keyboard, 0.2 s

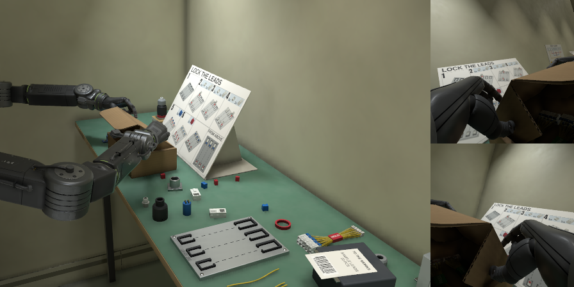R -177 478 1259, -14 66 74, 51 -59 62, 22, tips 11 16 104, 13 65 105, 5 36 59, -8 34 52, -18 33 47. L -280 479 1440, 55 66 -51, -80 59 -12, 20, tips 11 -18 104, 13 -63 105, 6 -37 57, -8 -34 51, -18 -33 46. Base. Camera 593, 1 36 93, 100 -3 0

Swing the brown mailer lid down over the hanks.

R> d9 r28 s10 k1 z9 thumb 1 -5 1 index 0 5 1 middle 0 0 4 ring 0 -1 3 little 1 -1 2 L> x1 middle 0 -1 1 ring -1 0 1 little 0 1 1
